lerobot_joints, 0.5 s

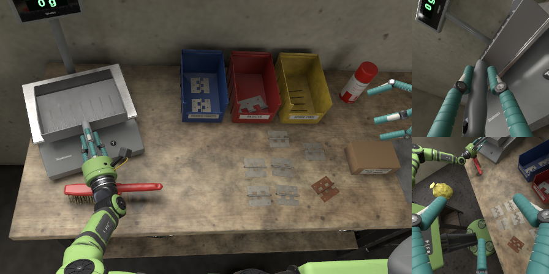R joints 82 41 -32 108 -64 89 -17, 405 -68 475, 6 79 -60, 99 0 11, 102. L joints 36 82 -78 91 -57 -49 -60, 539 575 159, 94 33 0, 28 -82 -50, 26. Torso joints 841. Camera 36 366 1039, 49 -12 -86, -6 -99 11
{"right_j1.pos": 82.3, "right_j2.pos": 41.2, "right_j3.pos": -32.3, "right_j4.pos": 108.3, "right_j5.pos": -64.2, "right_j6.pos": 89.5, "right_j7.pos": -17.0, "right_grip.pos": 100, "left_j1.pos": 36.0, "left_j2.pos": 82.5, "left_j3.pos": -77.8, "left_j4.pos": 90.5, "left_j5.pos": -57.5, "left_j6.pos": -49.1, "left_j7.pos": -59.8, "left_grip.pos": 26, "t1.pos": 841.1}

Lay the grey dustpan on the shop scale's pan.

{"right_j1.pos": 82.2, "right_j2.pos": 41.0, "right_j3.pos": -32.4, "right_j4.pos": 108.1, "right_j5.pos": -64.3, "right_j6.pos": 89.5, "right_j7.pos": -17.1, "right_grip.pos": 100, "left_j1.pos": 41.1, "left_j2.pos": 79.8, "left_j3.pos": -83.7, "left_j4.pos": 86.0, "left_j5.pos": -58.9, "left_j6.pos": -49.2, "left_j7.pos": -57.1, "left_grip.pos": 48, "t1.pos": 841.4}
